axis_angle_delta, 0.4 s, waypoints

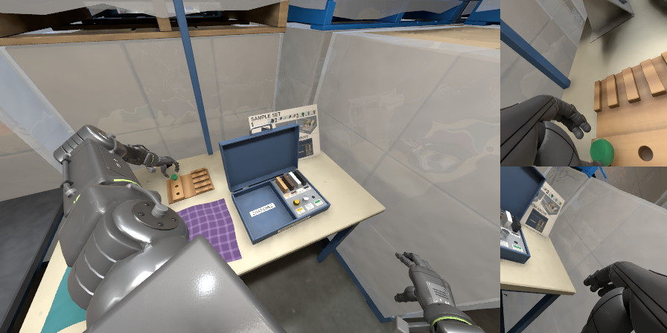R 447 -140 1003, 37 11 -92, 87 31 39, 81, tips 13 -10 103, 18 89 104, 3 90 105, -11 90 102, -24 88 86. L 261 733 892, 0 0 -100, -99 -15 0, 36, tips 13 -15 105, 19 -63 105, 5 -64 105, -8 -33 55, -18 -33 50. Base. Head 43 44. Camera 111 59 1491, 52 49 -70, 69 -73 0

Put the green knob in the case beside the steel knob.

right position: 0.0 0.0 0.0; thumb: 0.0 0.0 0.0; ring: 0.0 0.0 0.0; little: 0.0 0.0 0.0
left position: 0.0 -0.2 -3.0; gripper: 4.4; thumb: 0.0 0.4 0.0; index: 0.0 -0.5 0.1; middle: 0.0 -0.5 0.0; little: 0.0 0.0 0.0
base: 0.0 0.0 0.0
